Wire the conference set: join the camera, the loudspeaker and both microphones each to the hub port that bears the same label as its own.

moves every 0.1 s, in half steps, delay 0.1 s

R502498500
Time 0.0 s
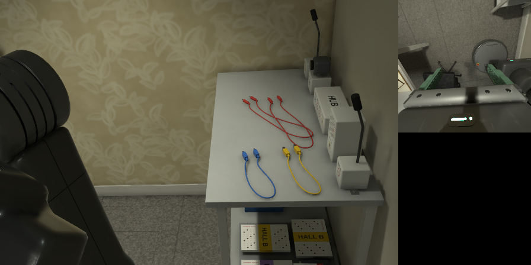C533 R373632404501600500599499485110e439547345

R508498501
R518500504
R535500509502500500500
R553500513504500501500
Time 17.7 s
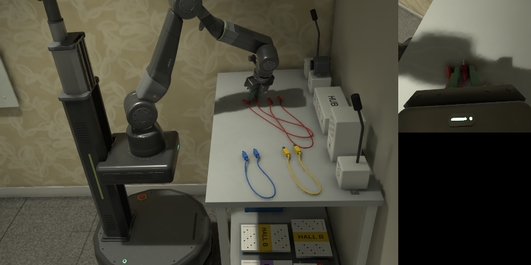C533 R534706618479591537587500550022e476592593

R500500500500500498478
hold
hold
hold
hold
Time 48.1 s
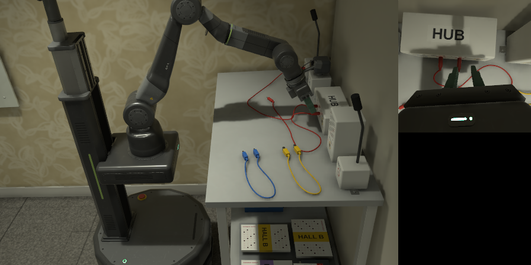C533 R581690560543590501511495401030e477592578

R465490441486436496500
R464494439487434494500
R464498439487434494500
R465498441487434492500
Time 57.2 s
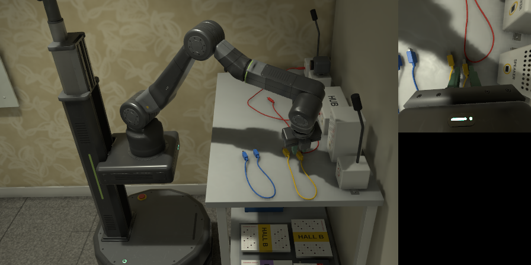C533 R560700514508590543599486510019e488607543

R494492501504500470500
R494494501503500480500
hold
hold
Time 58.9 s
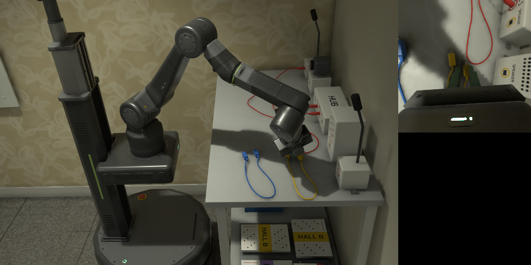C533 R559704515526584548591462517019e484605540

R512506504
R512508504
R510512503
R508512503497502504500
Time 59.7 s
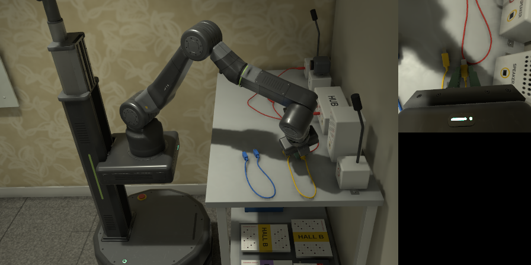C533 R563705515518587546595473515016e489608541

R502500502496512532500
R500498502496510528500
R500500502498504518500
R498502502
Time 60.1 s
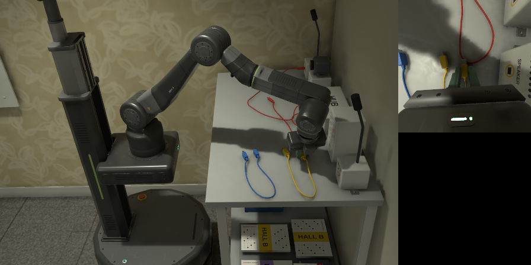C533 R563706515500591542600497507016e495613542

hold
R500502502
R500502502500502498496
R500502502500502498509
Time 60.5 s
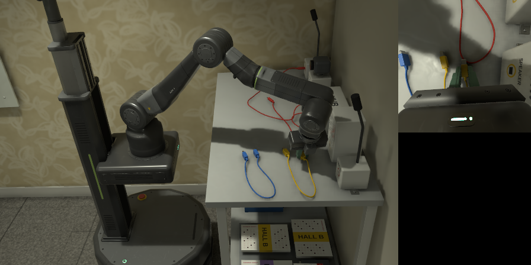C533 R563706515497591542600500507016e496615542

R500502502500500500500
hold
hold
hold
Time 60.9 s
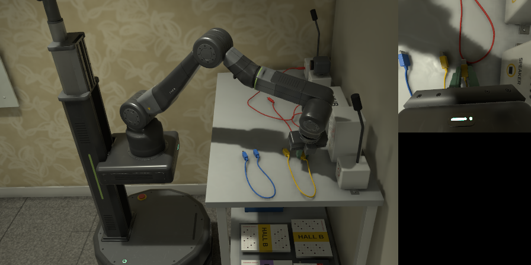C533 R563706515497590543600500507015e496615542

hold
hold
R500494502500502500490
R499486504500504500500
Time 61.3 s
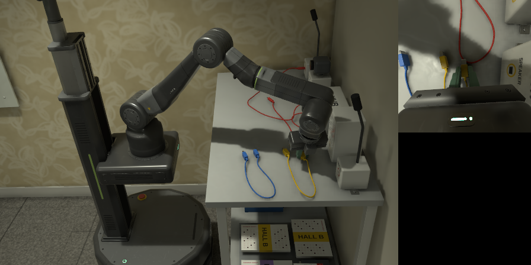C533 R563706515497591542600500507016e496615542

R501476504500514498500
R503472504500528498500
R505478505500544500500
R509486505500558500500
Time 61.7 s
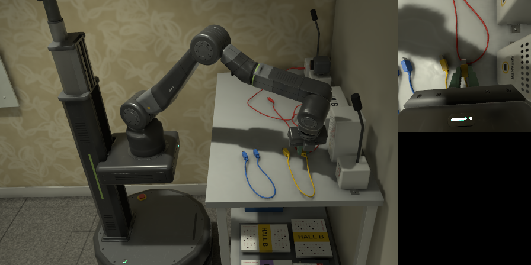C533 R564702516502590543600500495015e494612543

R511490506500566500500
R512492504500568500500
R512492504498568500500
R510494503498568500500
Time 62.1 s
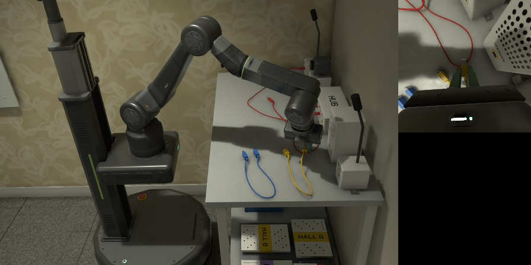C533 R567700517521590537586500449015e487605546

R510494503500568498500
R510492503500568498500
R508492503500568500500
R506494501500566500500
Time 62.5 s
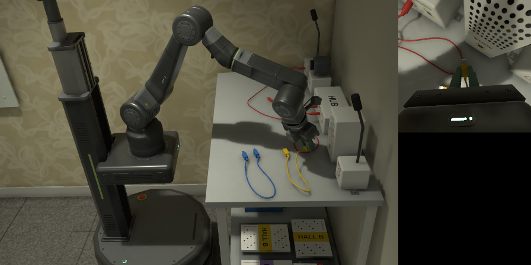C533 R569699517537590521549500413015e481598552

R506494501500562500500
R504494501500556500500
R502494500500542500500
R500496502500526500500
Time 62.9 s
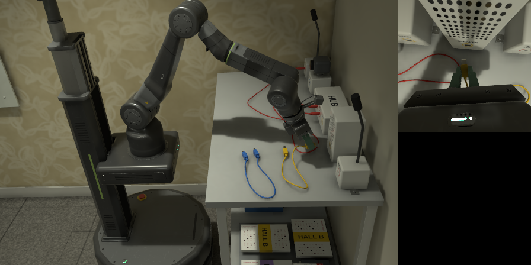C533 R571698517542591501504500400015e479595558

R500498502500512500500
R500498502500504500500
hold
hold
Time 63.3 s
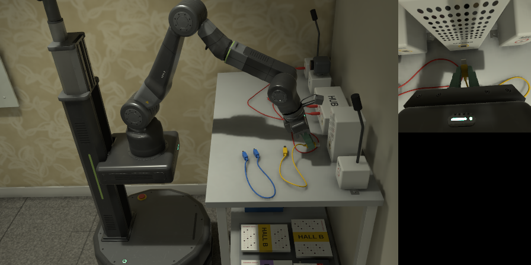C533 R571698517542591496492500400015e479595559

hold
hold
hold
hold
hold
R496500499
hold
R498498500
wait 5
R508498499
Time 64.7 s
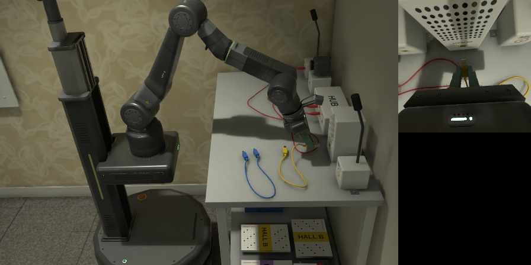C533 R571698517542591496492500400015e479595559

R520498499
R529500498500502502500
R531500498
R527498497
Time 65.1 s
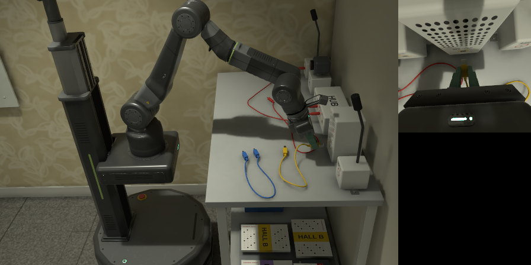C533 R575698516541591496491500400015e482597559

R520498499
R514496500
R510496499
hold
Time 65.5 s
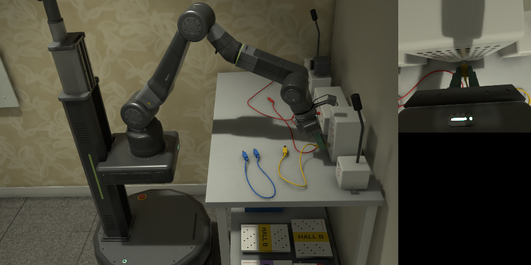C533 R580698516541591496491500400015e485599558

R504498501500500498500
hold
hold
R506498499
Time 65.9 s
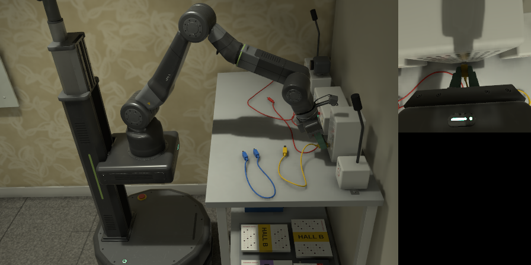C533 R581698516541591496491500400015e486599558

R512498500
R516498500
R518498498
R514498500
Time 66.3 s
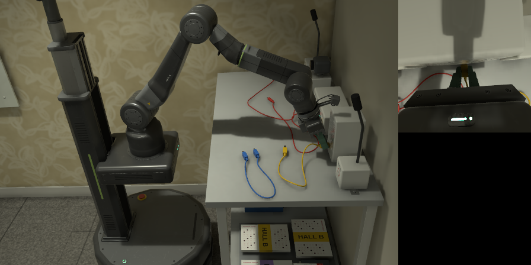C533 R582698515540592496491500400015e487600558

hold
hold
R504498501
R496500501
hold
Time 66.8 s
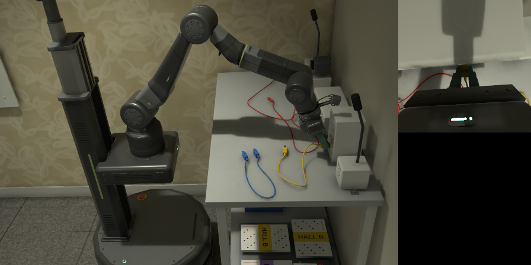C533 R582698515540592496491500400015e487601558

R496498501
hold
hold
R496498501500500500515
hold
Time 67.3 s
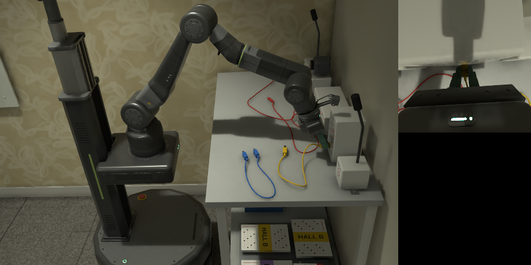C533 R582698515541591496491500400015e487600558

hold
hold
hold
hold
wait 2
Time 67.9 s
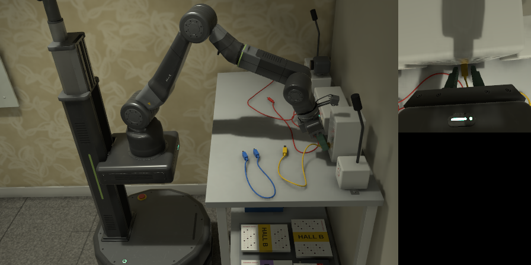C533 R582698515541591496491500400030e486600558

R496490501
R490482503500498500500
R481472504500490500500
R477468505500480500496
R471470506500464500500
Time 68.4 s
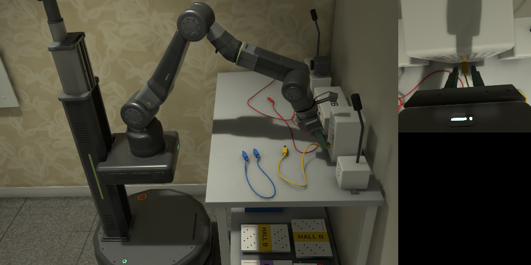C533 R580695516541591498494500400030e484598558

R466476510500448500500
R464482509500440500500
R464486511500434500500
R462490511500432500500
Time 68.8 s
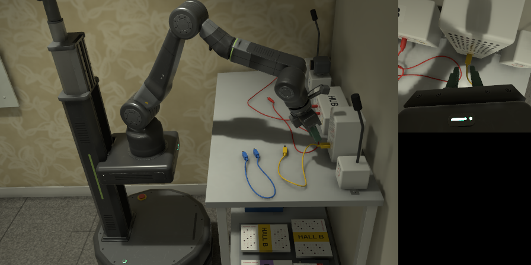C533 R573690517540591512530500404026e479595556

R460494511500432500500
R460500511500432500500
R460504511500432500500
R460508509500432500500
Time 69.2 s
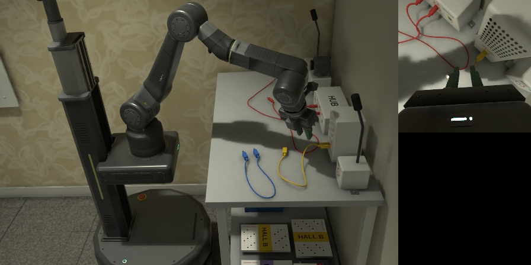C533 R565689519529591530573500432026e479596552

R463512507500430500500
R463518507500432502500
R465520505500434502500
R469522504500438500500
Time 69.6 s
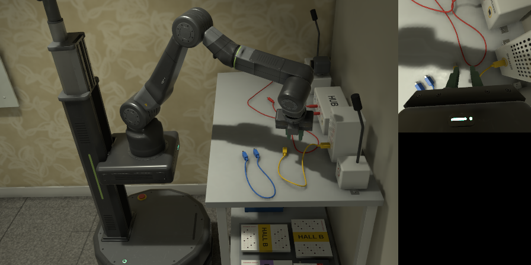C533 R557692521509591541597500478026e483600548

R473522505500446500500
R481518504500460500500
R490512503500476500500
R496506501500490500500
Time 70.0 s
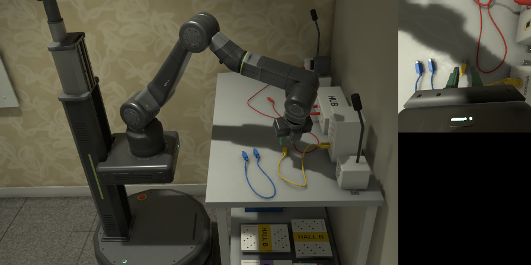C533 R551697521492591542598500518026e487604547

hold
hold
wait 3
R497500504501506494494
R495500505502514486500
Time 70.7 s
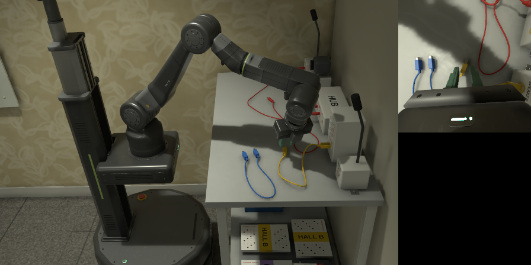C533 R551697521490591541598500522026e488605547

R491500507503524476500
R489500507502534468500
R489500507499540464500
R489500507498538466500
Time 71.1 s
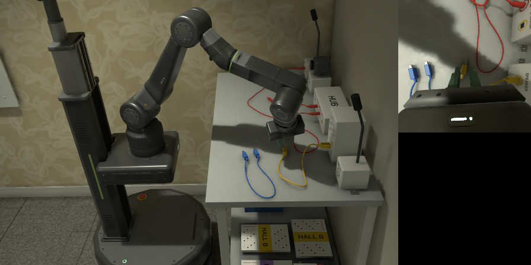C533 R550698522513589543599483505020e479598548

R492500503497528473500
R494500501496518483500
R496498501499510492500
hold
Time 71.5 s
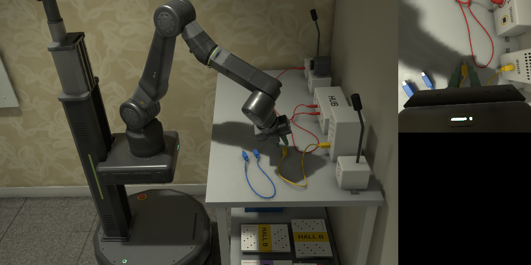C533 R548698523540585535592464484020e469591551

hold
hold
hold
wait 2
R500512502
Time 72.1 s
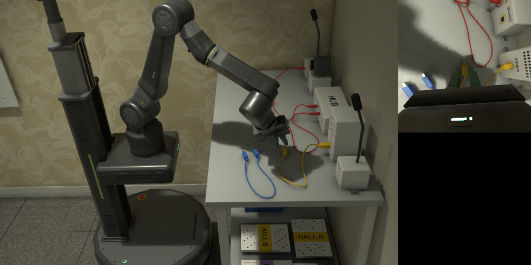C533 R548698523541584535591463482020e468591551

R502526502
R502528502
R500522502
R502510500
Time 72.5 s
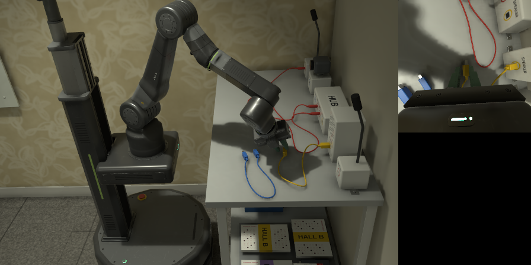C533 R549703523541584535591463482020e471592550

R506504499
R510506499498500500500
R512508500
R510510499
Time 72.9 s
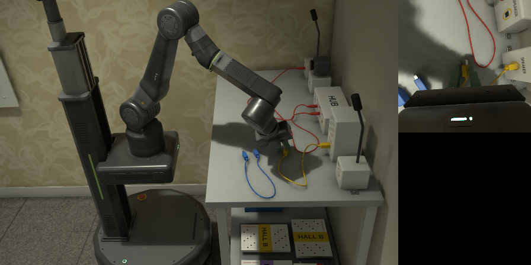C533 R550704523542584534591462483021e472593549

R508510501501500504497
R506504501504500515496
R506506501507500527509
R504504501506500533500
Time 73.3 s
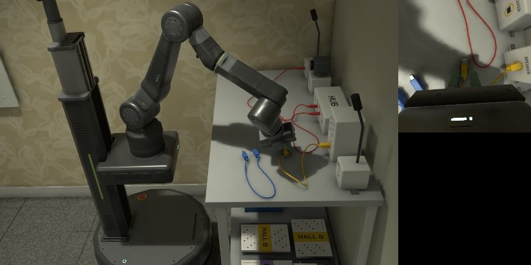C533 R552705522535586536594470482020e475595549

R502502500506500533497
R500500502506500531500
R500500502505500527500
R500500502502500516500
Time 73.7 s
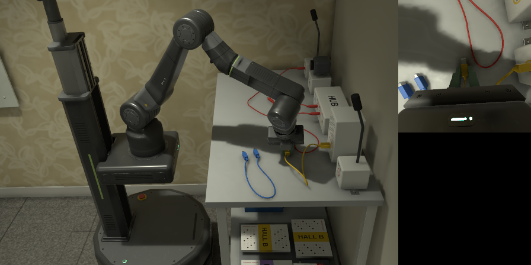C533 R552706522512591540598495481016e483601547

hold
R498500502
R498502502
hold
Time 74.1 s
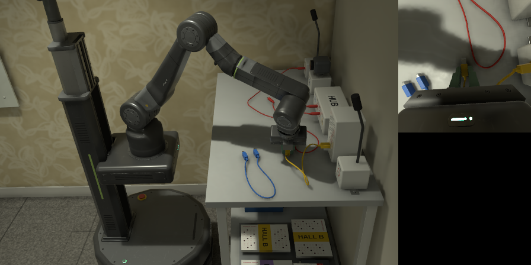C533 R553706522508591541598500481016e485603547

hold
R498494502500500500492
R499484504500504500492
R505468511500514500492
R510456519500528500500
R514450528500542500500
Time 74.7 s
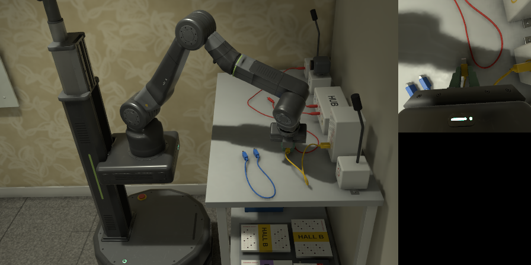C533 R553703523510591541597500476016e483601548

R522448535500554498500
R525460544500560498500
R526472548500562500500
R529484552500562500500
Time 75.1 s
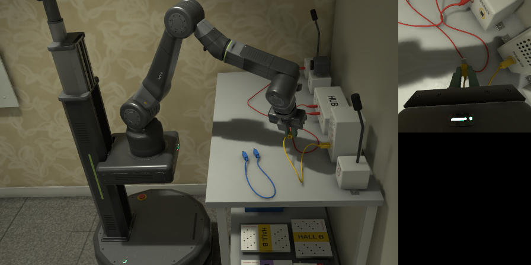C533 R558693530525591534581500442015e475593556

R531492557500562500500
R531500559500564500500
R529504558500564500500
R529508554500560498500
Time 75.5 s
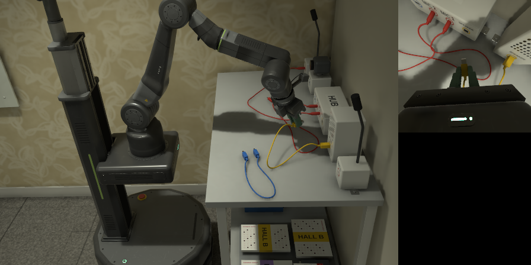C533 R565691542537591518545500411015e471589566

R528514546500558498500
R526520534502548500500
R525522523502538500500
R519518511500524500500
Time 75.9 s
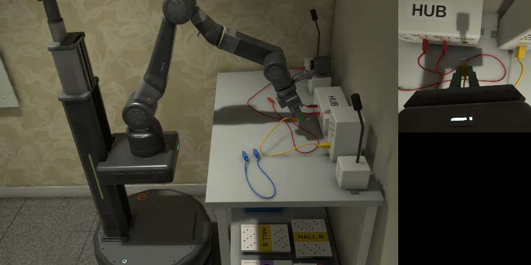C533 R571695552541591501504499400015e473589574

R510514501500512500500
R502504498500506498500
hold
R498498500
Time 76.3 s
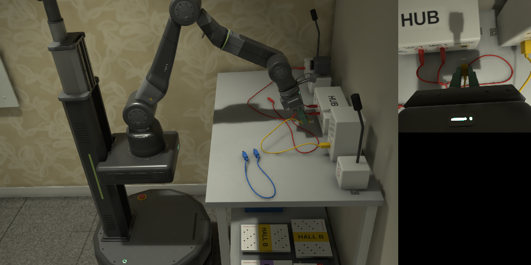C533 R574698553541591496492500400015e477591576

hold
hold
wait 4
R508500497
R519500494
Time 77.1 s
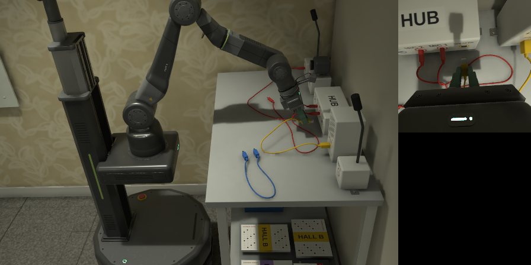C533 R574698553541591496492500400015e476591576

R527500493
R529498494
R525498495
R518498498
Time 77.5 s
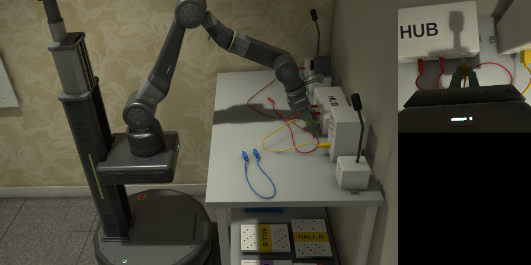C533 R581698552541591496492500400015e481594575

R514496500
R510498499
R508498499500500498500
hold
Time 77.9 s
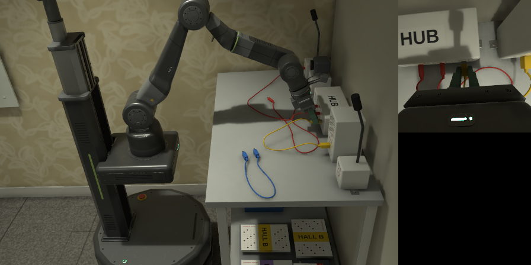C533 R583698552541591496492500400015e483595575

hold
R508498499
R512498498
R516498498500500498500
R520500499
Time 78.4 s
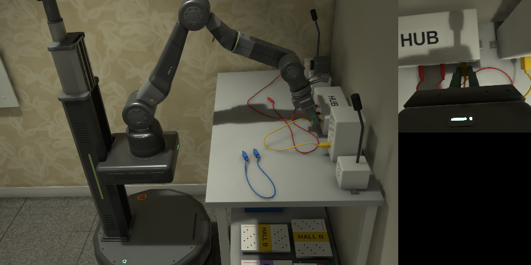C533 R584698552541591497492500400015e484596575

R518500498
hold
hold
R504500499
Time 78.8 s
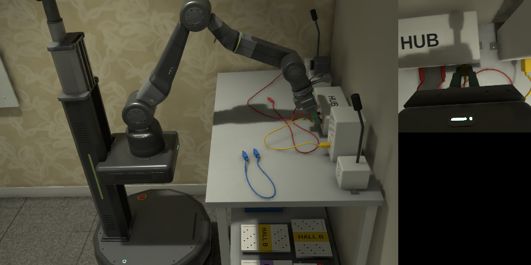C533 R585698552540592497491500400015e485597575

R496500499
hold
R496498501
hold
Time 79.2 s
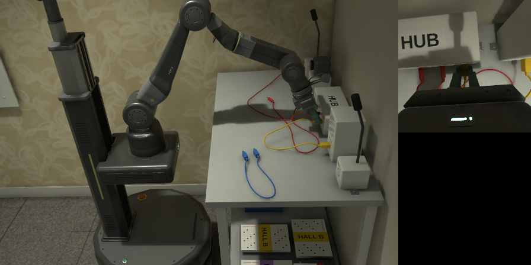C533 R585698552542591496491500400015e484596575

hold
R496498499500500500515
hold
hold
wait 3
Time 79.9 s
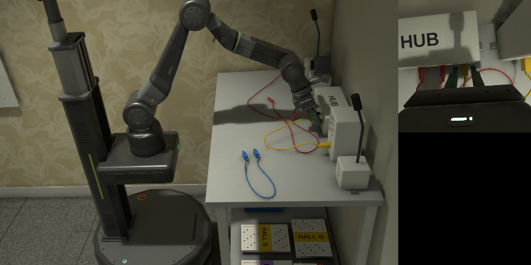C533 R585698552542591496491500400030e484596575

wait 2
R494490501
R490482503500498500500
R484472512500490500500
R479466523500480500492
